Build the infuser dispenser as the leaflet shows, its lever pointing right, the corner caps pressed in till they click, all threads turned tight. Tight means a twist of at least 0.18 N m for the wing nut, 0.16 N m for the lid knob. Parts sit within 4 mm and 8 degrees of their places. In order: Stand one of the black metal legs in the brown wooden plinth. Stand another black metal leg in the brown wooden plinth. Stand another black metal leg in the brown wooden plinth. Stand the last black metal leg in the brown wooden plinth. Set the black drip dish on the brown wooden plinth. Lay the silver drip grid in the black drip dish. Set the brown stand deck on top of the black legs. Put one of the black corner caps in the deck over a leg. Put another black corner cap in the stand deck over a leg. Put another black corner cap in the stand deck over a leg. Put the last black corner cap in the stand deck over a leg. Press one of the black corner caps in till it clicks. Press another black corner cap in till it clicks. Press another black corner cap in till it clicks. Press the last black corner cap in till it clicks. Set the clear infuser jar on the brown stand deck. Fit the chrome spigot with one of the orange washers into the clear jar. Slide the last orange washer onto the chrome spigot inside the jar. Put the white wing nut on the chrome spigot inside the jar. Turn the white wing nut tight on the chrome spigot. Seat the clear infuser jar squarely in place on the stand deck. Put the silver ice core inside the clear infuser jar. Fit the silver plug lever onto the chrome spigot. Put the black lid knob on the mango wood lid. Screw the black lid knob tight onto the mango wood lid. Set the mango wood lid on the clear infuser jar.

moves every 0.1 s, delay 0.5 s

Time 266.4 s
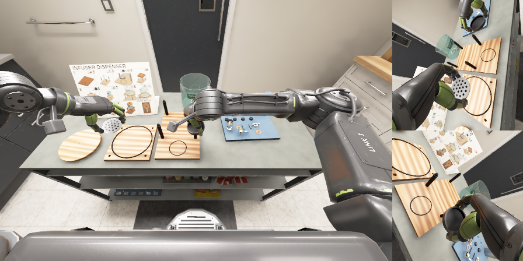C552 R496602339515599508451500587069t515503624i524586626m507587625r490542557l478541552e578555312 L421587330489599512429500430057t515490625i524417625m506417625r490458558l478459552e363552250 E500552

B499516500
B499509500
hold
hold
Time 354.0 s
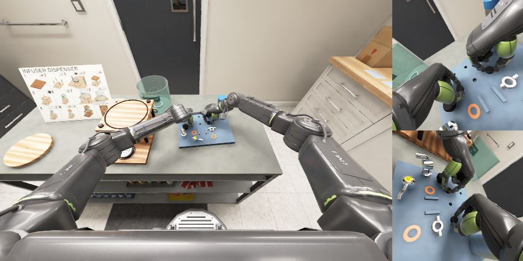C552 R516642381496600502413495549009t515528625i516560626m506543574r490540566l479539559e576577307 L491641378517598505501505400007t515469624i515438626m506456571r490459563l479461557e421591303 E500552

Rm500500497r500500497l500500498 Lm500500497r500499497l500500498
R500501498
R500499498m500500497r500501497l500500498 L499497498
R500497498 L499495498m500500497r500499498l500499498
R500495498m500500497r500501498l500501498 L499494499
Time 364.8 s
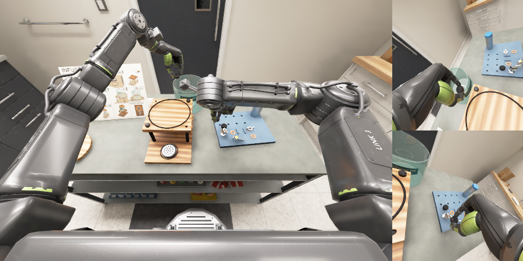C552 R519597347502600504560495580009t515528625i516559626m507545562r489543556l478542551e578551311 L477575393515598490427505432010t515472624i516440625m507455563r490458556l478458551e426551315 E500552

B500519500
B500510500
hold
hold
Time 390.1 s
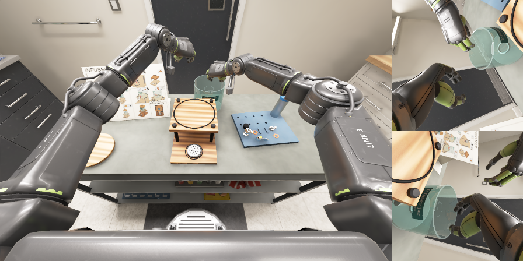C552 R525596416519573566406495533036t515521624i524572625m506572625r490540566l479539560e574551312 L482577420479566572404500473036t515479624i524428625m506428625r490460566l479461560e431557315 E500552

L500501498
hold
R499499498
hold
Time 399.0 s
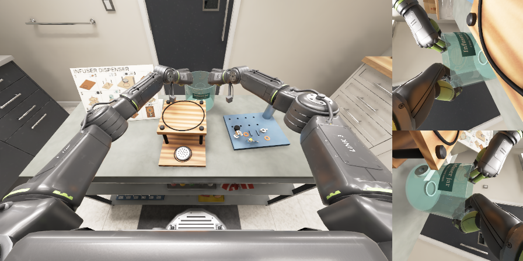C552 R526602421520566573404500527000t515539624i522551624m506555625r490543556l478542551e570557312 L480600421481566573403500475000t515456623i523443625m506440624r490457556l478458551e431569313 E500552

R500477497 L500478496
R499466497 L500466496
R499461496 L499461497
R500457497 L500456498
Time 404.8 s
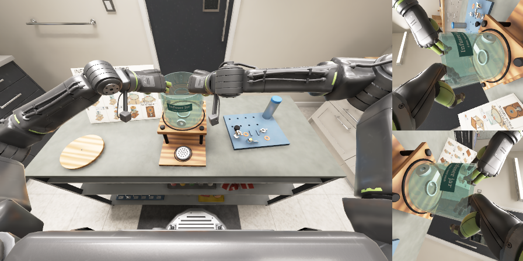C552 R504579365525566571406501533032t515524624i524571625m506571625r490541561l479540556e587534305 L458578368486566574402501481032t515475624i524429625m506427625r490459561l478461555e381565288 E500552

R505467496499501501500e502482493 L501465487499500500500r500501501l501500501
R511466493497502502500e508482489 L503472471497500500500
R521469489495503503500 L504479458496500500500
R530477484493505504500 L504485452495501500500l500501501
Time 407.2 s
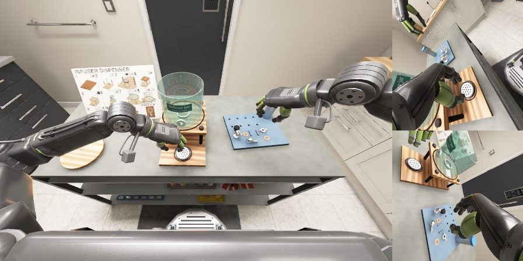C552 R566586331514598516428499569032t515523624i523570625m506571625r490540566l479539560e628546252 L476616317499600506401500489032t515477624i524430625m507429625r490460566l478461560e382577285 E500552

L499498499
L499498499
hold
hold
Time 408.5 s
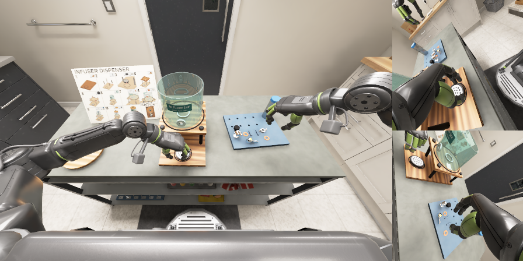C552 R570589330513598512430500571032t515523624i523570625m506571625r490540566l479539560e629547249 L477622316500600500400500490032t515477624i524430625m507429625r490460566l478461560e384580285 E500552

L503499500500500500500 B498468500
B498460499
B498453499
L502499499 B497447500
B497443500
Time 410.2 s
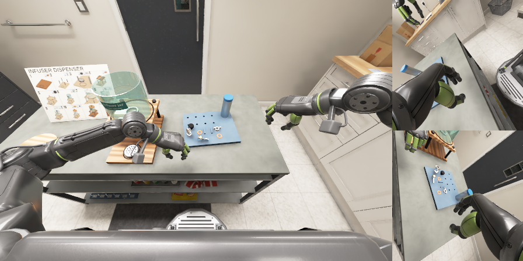C552 R570589330512598512430500571032t515523624i523570625m506571625r490540566l479539560e629547249 L476622317500600500400500490032t515477624i524430625m507429625r490460566l478461560e384580285 E500552

hold
hold
hold
hold
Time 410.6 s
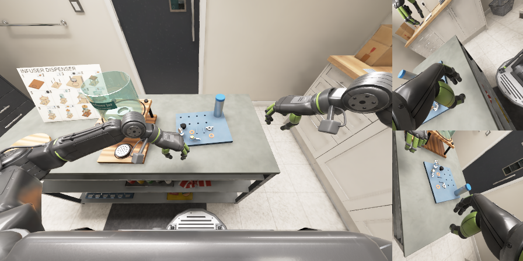C552 R569589330512598512430500571032t515523624i523570625m506571625r490540566l479539559e627547250 L476622317500600500400500490032t515477624i524430625m507429625r490460566l478461560e382580285 E500552

hold
hold
L499499511t500503500i500497500m500497500
L499498524
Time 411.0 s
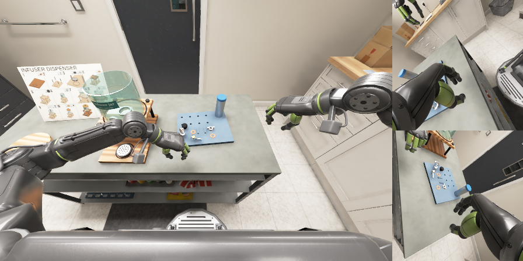C552 R570589330513598512430500571032t515523624i523570625m506571625r490540566l479539559e629547249 L477623317500600500400500490032t515477624i524430625m507429625r490460566l478461560e384580285 E500552

L500498538
L500498546
L500497550
L499497550
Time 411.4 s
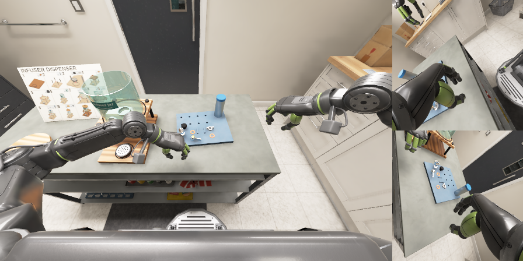C552 R570589330513598512430500571032t515523624i523570625m506571625r490540566l479539559e629547249 L477623317500600500400500491033t515477624i524430625m507429625r490460566l478461560e384580286 E500552

L499497551
L499497549
L499497540
L499498529
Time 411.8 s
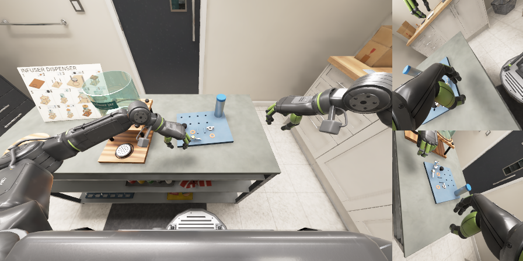C552 R570589330513598512430500571032t515523624i523570625m506571625r490540566l479539559e629547249 L477622334500600500400500491038t514480624i524427625m507426625r490460566l478461560e392580293 E500552

L499498516
hold
hold
hold
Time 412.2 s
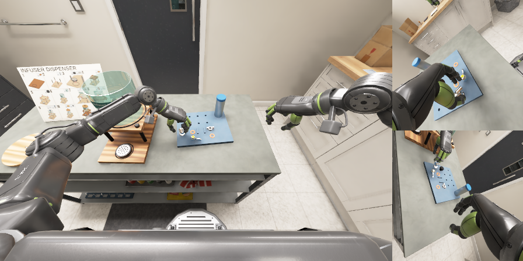C552 R570589329513598512430500571032t515523624i523570625m506571625r490540566l479539560e629547249 L477621357501600499400500491038t514480624i524427625m507426625r490460566l478461560e403579302 E500552

hold
hold
L499500499
hold
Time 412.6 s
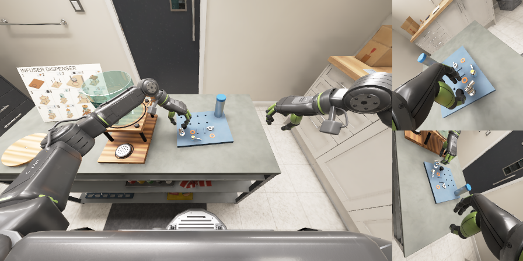C552 R570589329513598512430500571032t515523624i523570625m506571625r490540566l479539560e629547248 L477621361501600500400500491038t514480624i524427625m507426625r490460566l478461560e406578303 E500552

hold
hold
L499501497502497500500
L499503494505494500500e488500493
L499504491508491500500
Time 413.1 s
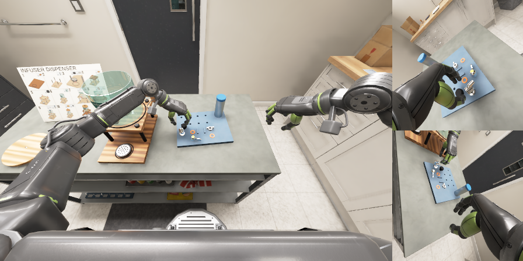C552 R570589329513598512430500571032t515523624i523570625m506571625r490540566l479539560e629547249 L477621361500600500400500491038t514480624i524427625m507426625r490460566l478461560e406578303 E500552

L500504490510489499500
L500508490510489499500
L500512493508491499500
L501517497505494499500
L500522501
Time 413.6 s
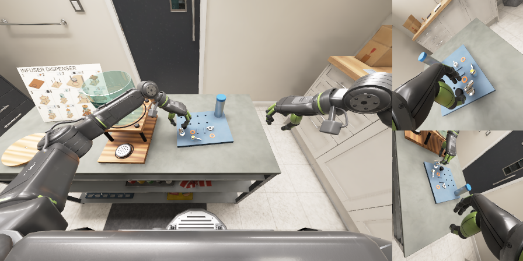C552 R570589329512598512430500571032t515523624i523570625m506571625r490540566l479539559e629547249 L477622360500600505401501485038t514480624i524427625m507426625r490460566l478461560e401578300 E500552

L499522503
L499518503
L499512502
L499507501
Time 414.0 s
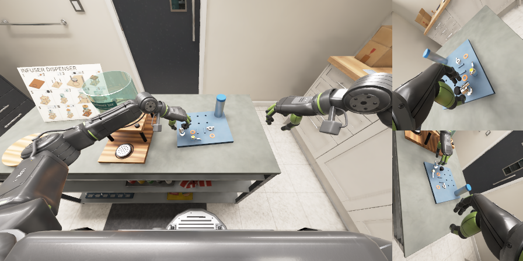C552 R570589329513598512430500571032t515523624i523570625m506571625r490540566l479539559e629548249 L477627358499598517405505470038t514480624i524427625m507426625r490460566l478461560e396582296 E500552

L499503499
hold
hold
hold
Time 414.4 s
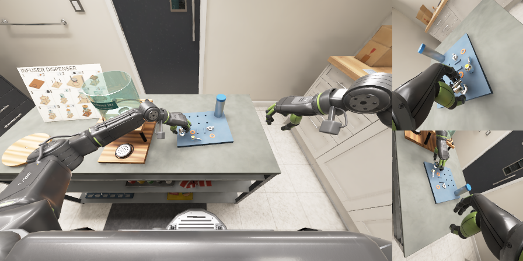C552 R570589329513598512430500571032t515523624i523570625m506571625r490540566l479539560e629547249 L477636359499598518405505469038t514480624i524427625m507426625r490460566l478461560e398586295 E500552

Lt501489500i500511500m500512500
hold
Lt500489500i500512500m500513499
Lt500491500i500505500
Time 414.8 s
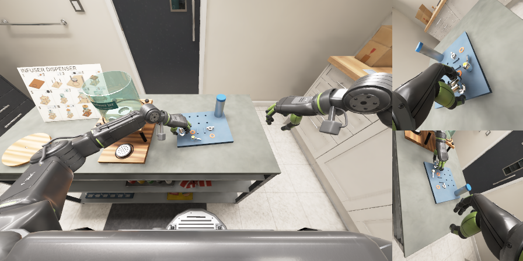C552 R570589329513598512430500571032t515523624i523570625m506571625r490540566l479539559e629548249 L477637359499598518405505470038t514480624i524427625m507426625r490460566l478461560e398586295 E500552

Lt500496500i500505500m500505500
Lt500503500i500502500m499500500
Lt501490496i498507498m499507497r500500499l501499499
Lt503474489i497512495m499513493r500500497l501500497
Lt505463481i496518491m499517490
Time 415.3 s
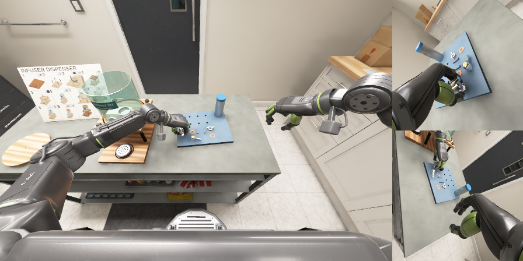C552 R570589329513598512430500571032t515523624i523570625m506571625r490540566l479539560e629547249 L477637359499598518405505470015t515469624i524439625m507439625r490460566l478461560e398586295 E500552

Lt503472487i498514494m499513493r500500497l501500497
Lt503474489i498513495r500500497l501500497
Lt503475489
Lr500500497l500500498
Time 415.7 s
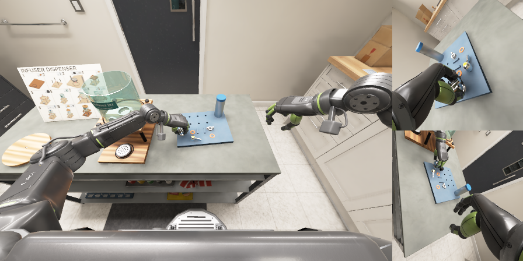C552 R570589329513598512430500571032t515523624i523570625m506571625r490540566l479539560e629547249 L477637359499598518405505470009t515466623i523442625m506442625r490460566l479461559e398586295 E500552

Lr500500497l500500498
hold
Lr500499498l500499498
hold
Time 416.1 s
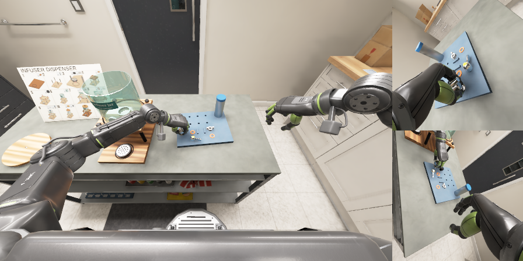C552 R570589329513598512430500571032t515523624i523570625m506571625r490540566l479539559e629547249 L477637359499598518405505470006t515464623i523443625m505442624r490460562l479461555e398586294 E500552

hold
L500498499t503476489m500514493r499499499l500499499
hold
hold
Lt502476489r500499499l500499499
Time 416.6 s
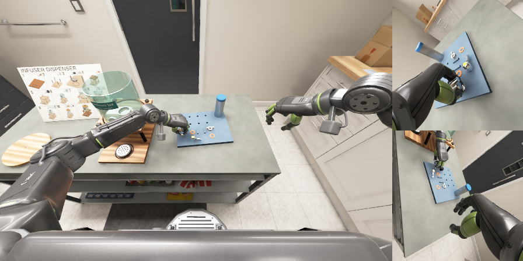C552 R570589329513598512430500571032t515523624i523570625m506571625r490540566l479539560e629547249 L477637359499598518405505469007t515464623i523443625m505442624r490459558l479460552e398586294 E500552

L499499499
L499499500498501500500
L499498501496502500500
L498498502494503500500
L498498503493503500500
L499497503492504500500
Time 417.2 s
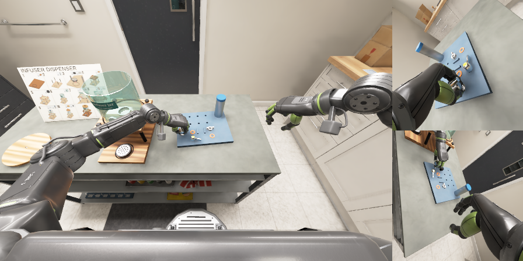C552 R570589329513598512430500571032t515523624i523570625m506571625r490540566l479539559e629547249 L478637359499598518405505470006t514464623i523443625m505442624r490458556l478458551e398586295 E500552

L499496502492504500500
L499492502494503500500
L499488500
L499483499499500500500
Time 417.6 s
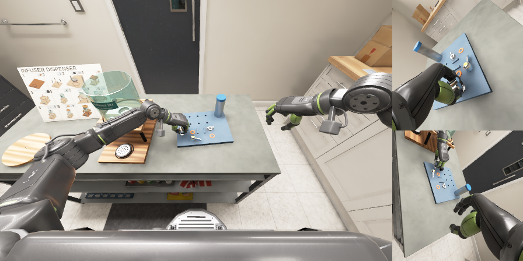C552 R570589329513598512430500571032t515523624i523570625m506571625r490540566l479539559e629547249 L477637360500600510404503473006t514464623i523443625m505442624r490458556l478458551e401585297 E500552

L499479499
L499479500e498488505
L499483499
L499490499
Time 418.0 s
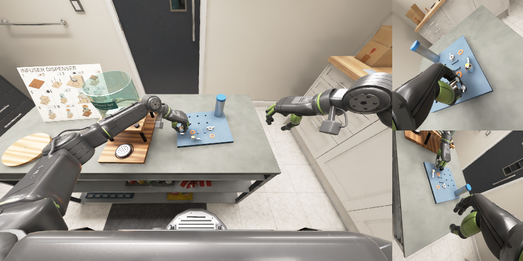C552 R570589329513598512430500571032t515523624i523570625m506571625r490540566l479539559e629547248 L477634361500600501403500477006t514464623i523443625m505442624r490458556l478458551e404583300 E500552

hold
hold
hold
L515490502500503501500
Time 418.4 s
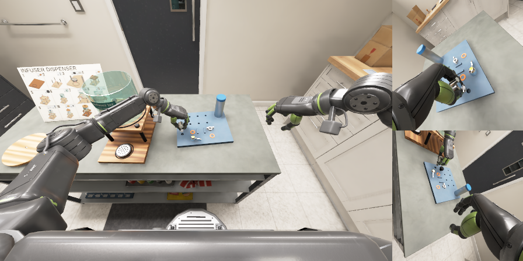C552 R570589329513598512430500571032t515523624i523570625m506571625r490540566l479539559e629547249 L477626361500600501403500477006t514464623i523443625m505442624r490458556l478458551e403579301 E500552

L530485505501506502500t502477490i498513494m500514492r500499499
L534501506501507502500t502475489i498514494m500515492
L527523504501505501500t502477490i498513494
L515521501t503475489i498514494m501515492
L504507499501501500500t504471486i498516493m501517490
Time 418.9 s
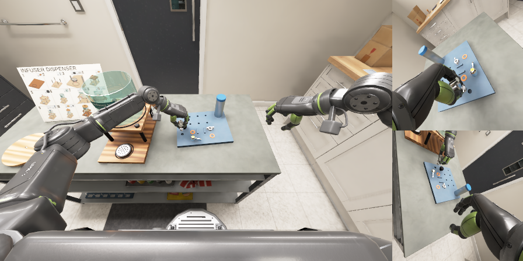C552 R570589329513598512430500571032t515523624i523570625m506571625r490540566l479539559e629547249 L478625361500600501403500477006t514464623i523443625m505442624r490458556l478458551e405578303 E500552

Lt505467483i498518492m501519489
Lt503473488i498514494m499516491
L499499499501499500500t503477490i496509496m499515492
L500501500502498499500i496504498m501516491
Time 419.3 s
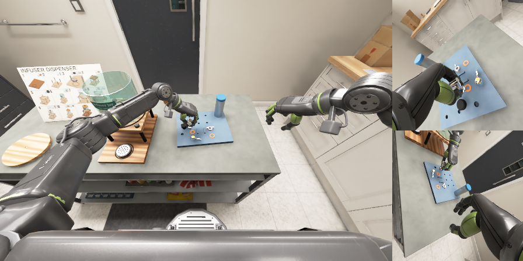C552 R570589329512598512430500571032t515523624i523570625m506571625r490540566l479539559e628547249 L491629363498600501401498486006t513464623i523443624m504443624r490457556l478458551e415580307 E500552

L500504499502496499500i497505498
L499507499503495499500
L499508499503496498500t504476490i497510497m502519490
L499507499502497499500
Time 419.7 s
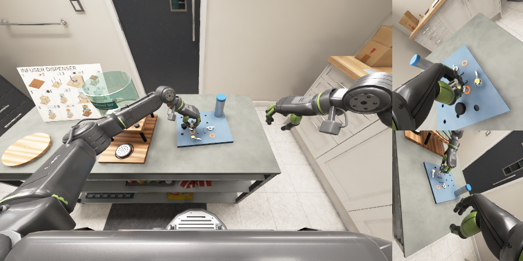C552 R570589329513598512430500571032t515523624i523570625m506571625r490540566l479539560e629547249 L491629363498600502401498486002t513462622i525449622m502442624r490457556l478458551e416580307 E500552

L499506499
L499504499500500500500t503476490i497507497m497519490
Lt504478491i498503498m495516492
Lt505482493i499501499m495514493
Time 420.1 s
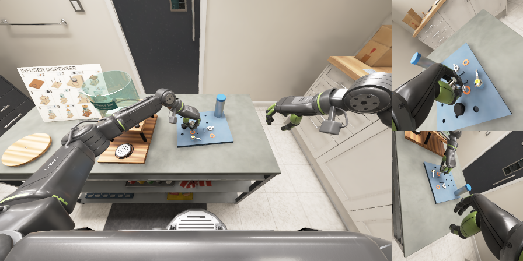C552 R570589329512598512430500571032t515523624i523570625m506571625r490540566l479539560e629547249 L492632364499600506402500480003t513462622i524446623m503442625r490457556l478458551e414582305 E500552

L499496499t505484494i499501500
L499491499t504483494m499517491
L499486500t503480492i499505498m499518490
L499486499t502479492i499506498
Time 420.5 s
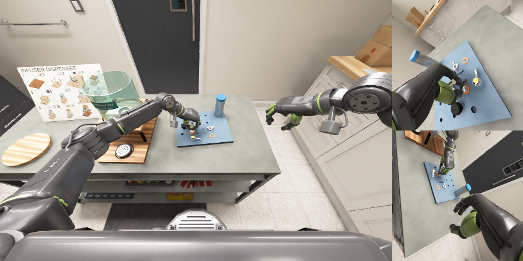C552 R570589329513598512430500571032t515523624i523570625m506571625r490540566l479539559e629547249 L492634364499600507402501479005t512464623i523449623m509440626r490457556l478458551e414583305 E500552

L500489499t502478492m498519490
L499493499t502477491i499507498
Lm502519490
Lt500479492
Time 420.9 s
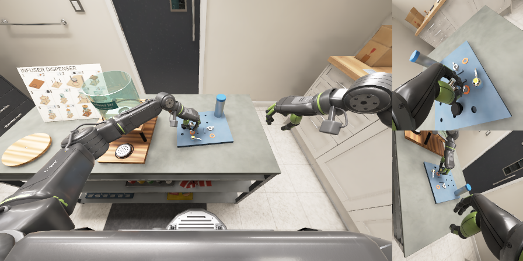C552 R570589329513598512430500571032t515523624i523570625m506571625r490540566l479539559e629547249 L491632363499600507402501479006t515464623i523447624m507441625r490457556l478458551e413582305 E500552

L499499499t499480492i498505498m501518490
L496497498t498483494i499502499m499515492
L482489495t498485495i499501500m499514493e484493496
L467483493t498487496i499500500e472490491
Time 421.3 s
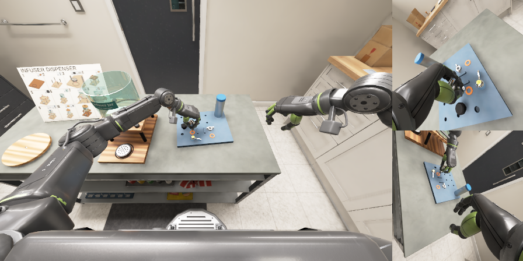C552 R570589329513598512430500571032t515523624i523570625m506571625r490540566l479539559e629547249 L492629364499600507402501479003t516463623i523448624m503442625r490457556l478458551e413581306 E500552

L465499492m500515492
L472519493499500500500t498489496m500513494
L485519496t498487495m500514492
L495506499t497489496i500499500m501513493
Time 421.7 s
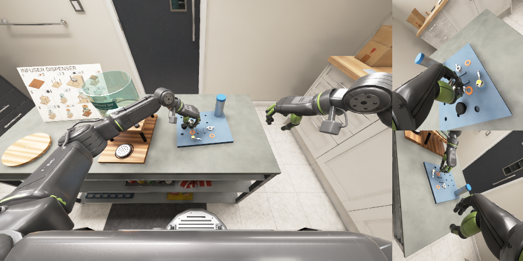C552 R570589329512598512430500571032t515523624i523570625m506571625r490540566l479539559e628547249 L490628363499600507402501479004t516464624i523448624m505441626r490457556l478458551e410580305 E500552

Lt498488496i501500500m501514493
Lt498486495i500501500m500515492
L499499499t498484494i499502499m499516491
L499502499
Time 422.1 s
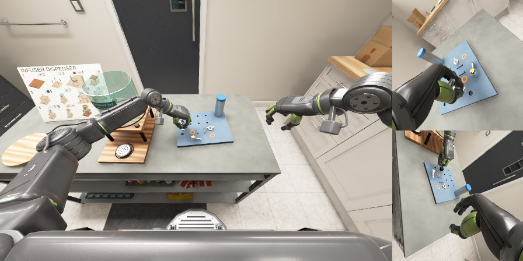C552 R570589329513598512430500571032t515523624i523570625m506571625r490540566l479539559e629547249 L478630361499600506402500479005t515464624i523447624m505441626r490457556l478458551e403581300 E500552

L500505498
L501507498i500501500
L500506499501500499500
L499506499t499483494m499517491
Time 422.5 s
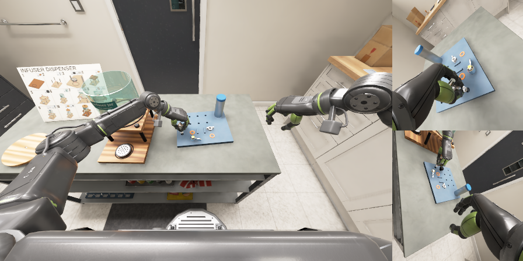C552 R570589329512598512430500571032t515523624i523570625m506571625r490540566l479539559e629547249 L477631361499600506402500479005t515464624i523447624m506441626r490457556l478458551e402581300 E500552

L498505499
L499505499
L499506498t499484494i500499500m497515492
L499505498t499485495m496514493
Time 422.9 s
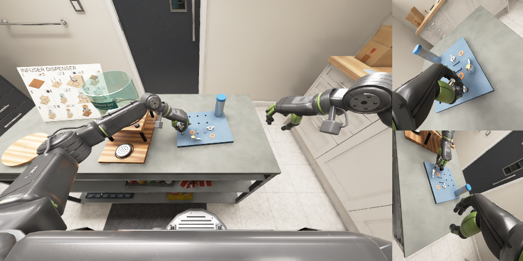C552 R570589329513598512430500571032t515523624i523570625m506571625r490540566l479539560e629547249 L478633361499600506402500479005t515464624i523447624m507441626r490457556l478458551e403583300 E500552

L498503498t499486495i500498501
L499501498m497515492
Lt499484494i499502500m499517491
Lt500481493i499504499m499518490
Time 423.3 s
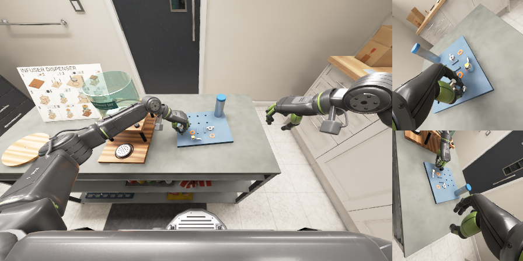C552 R570589329513598512430500571032t515523624i523570625m506571625r490540566l479539559e629547249 L478636361500600507402501479006t514465624i523448624m509441626r490457556l478458551e403584299 E500552

Lt500478491i499505498m499519489
L498500500t500482493i499504498m499515492
Lt500495499i500501500m503505498
Lt500502501i500497501m503498501
